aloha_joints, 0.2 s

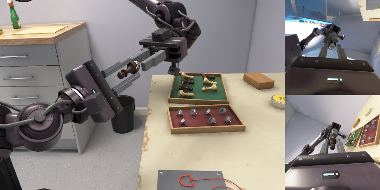R joints 49 7 -77 77 -7 30 -69, 446 285 192, -5 98 19, 46 19 -87, 26. L joints -26 91 3 94 -14 75 51, 442 317 196, 13 -98 -14, 99 12 4, 31. Torso joints 691. Camera 803 -10 350, -67 61 -43, 69 72 -5
[-0.459, 1.585, 0.051, 1.643, -0.248, 1.317, 0.882, 0.28, 0.853, 0.130, -1.342, 1.343, -0.125, 0.519, -1.210, 0.23, 0.691]

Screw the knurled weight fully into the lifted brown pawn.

[-0.497, 1.599, 0.078, 1.642, -0.217, 1.324, 1.396, 0.28, 0.926, 0.124, -1.467, 1.300, 0.034, 0.592, -1.590, 0.00, 0.691]
